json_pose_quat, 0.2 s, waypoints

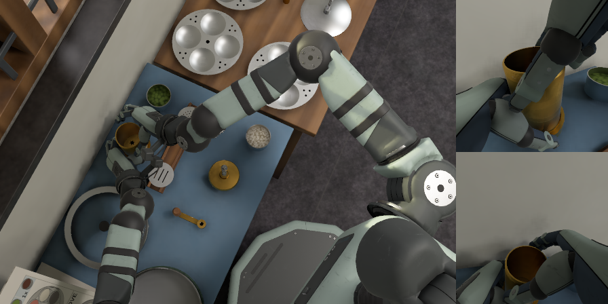R 611 -5 91, 27 55 -79, 90 -43 0, 74, tips 12 -3 104, 20 82 105, 5 84 105, -9 34 55. L 608 -1 16, 13 -66 -74, -98 -20 1, 64, tips 12 -1 105, 18 -78 106, 7 -77 105, -9 -36 46. Base. Camera 252 125 1272, 13 -19 -97, -80 -61 1
{"right": {"position": [0.611, -0.005, 0.091], "rotation": [0.171, -0.800, -0.504, -0.276], "gripper": 0.074, "thumb": [0.012, -0.003, 0.104], "index": [0.020, 0.082, 0.105], "middle": [0.005, 0.084, 0.105], "ring": [-0.009, 0.034, 0.055]}, "left": {"position": [0.608, -0.001, 0.016], "rotation": [0.232, 0.723, -0.589, 0.277], "gripper": 0.064, "thumb": [0.012, -0.001, 0.105], "index": [0.018, -0.078, 0.106], "middle": [0.007, -0.077, 0.105], "ring": [-0.009, -0.036, 0.046]}, "base": [0.000, 0.000, 0.000]}

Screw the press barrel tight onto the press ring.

{"right": {"position": [0.613, -0.005, 0.089], "rotation": [0.205, -0.734, -0.598, -0.247], "gripper": 0.077, "thumb": [0.012, -0.005, 0.104], "index": [0.020, 0.083, 0.105]}, "left": {"position": [0.608, -0.001, 0.014], "rotation": [0.232, 0.724, -0.589, 0.275], "gripper": 0.049, "thumb": [0.015, -0.040, 0.099], "index": [0.017, -0.058, 0.105], "middle": [0.005, -0.057, 0.102], "ring": [-0.009, -0.036, 0.047]}}
